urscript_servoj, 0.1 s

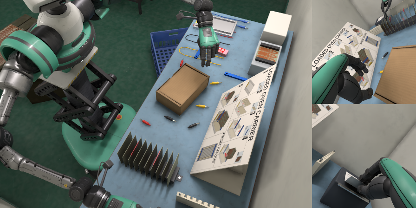R joints 41 77 -42 85 34 -7 47, 645 -498 110, 65 -1 -76, 76 -2 65, 0, tips 15 38 125, 24 52 126, 6 52 126, -10 40 66, -21 39 60. L joints 84 52 -67 85 108 -56 -36, 607 162 164, 15 -22 -96, -48 83 -27, 37, tips 15 -21 124, 24 -73 126, 7 -73 125, -10 -41 66, -21 -40 60. Torso joints 236. Base. Camera 758 -618 961, -25 51 -82, 91 41 -3
servoj([0.7193, 1.3389, -0.7279, 1.4800, 0.5888, -0.1138, 0.8171]) # right
rq_move(255) # right
set_thumb([0.015, 0.038, 0.125]) # right
set_index([0.024, 0.052, 0.126]) # right
set_middle([0.006, 0.052, 0.126]) # right
set_ring([-0.010, 0.040, 0.066]) # right
set_little([-0.021, 0.039, 0.060]) # right
servoj([1.4618, 0.9134, -1.1674, 1.4807, 1.8868, -0.9709, -0.6352]) # left
rq_move(157) # left
set_thumb([0.015, -0.021, 0.124]) # left
set_index([0.024, -0.073, 0.126]) # left
set_middle([0.007, -0.073, 0.125]) # left
set_ring([-0.010, -0.041, 0.066]) # left
set_little([-0.021, -0.040, 0.060]) # left
set_torso([0.236])
set_base([0.000, 0.000, 0.0000])

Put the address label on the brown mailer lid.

servoj([0.6900, 1.3145, -0.6484, 1.4743, 0.5419, -0.1063, 0.8291]) # right
set_thumb([0.016, 0.048, 0.121]) # right
set_index([0.022, 0.046, 0.124]) # right
set_middle([0.006, 0.046, 0.123]) # right
set_ring([-0.010, 0.040, 0.063]) # right
set_little([-0.021, 0.039, 0.058]) # right
servoj([1.4621, 0.9125, -1.1676, 1.4794, 1.8869, -0.9711, -0.6353]) # left
set_middle([0.006, -0.072, 0.125]) # left
set_base([0.000, 0.000, -0.0002])
